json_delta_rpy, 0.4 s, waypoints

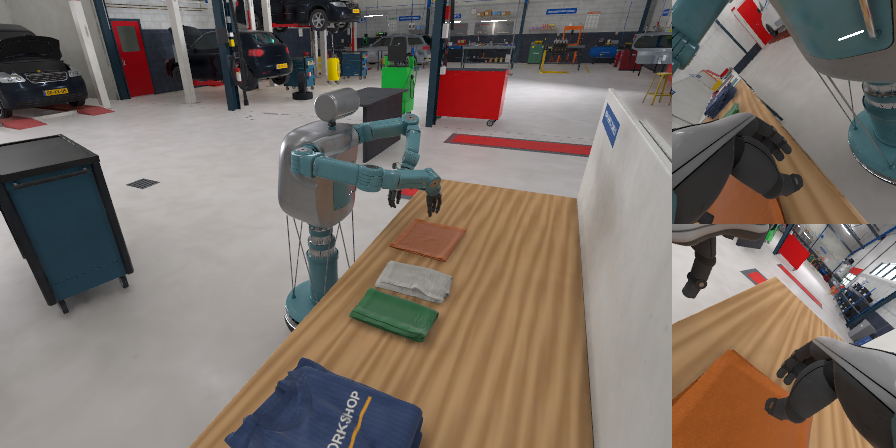R 548 72 893, 0 0 -100, 14 99 0, 33, tips 15 23 124, 21 71 125, 4 71 125. L 362 97 891, 0 0 -100, 14 99 0, 33, tips 15 -23 124, 21 -71 125, 4 -71 125. Base. Camera 903 -1482 1623, -43 78 -45, 88 47 -3

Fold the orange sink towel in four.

{"right": {"position": {"x": 2.8, "y": -0.1, "z": -2.0}, "rotation": {"roll": 0.0, "pitch": 0.2, "yaw": 0.0}, "thumb": {"thumb_x": 0.1, "thumb_y": -0.2, "thumb_z": 0.0}, "index": {"index_x": 0.0, "index_y": 0.4, "index_z": 0.0}, "middle": {"middle_x": 0.0, "middle_y": -0.3, "middle_z": 0.0}}, "left": {"position": {"x": 2.7, "y": 0.4, "z": -1.4}, "rotation": {"roll": 0.0, "pitch": 0.2, "yaw": 0.0}, "grip": 0.35, "thumb": {"thumb_x": 0.2, "thumb_y": 0.6, "thumb_z": 0.0}, "index": {"index_x": 0.0, "index_y": -0.1, "index_z": 0.0}, "middle": {"middle_x": 0.0, "middle_y": -0.1, "middle_z": 0.0}}, "base": {"forward": 90.2, "left": -3.2, "turn_left": 2.0}}
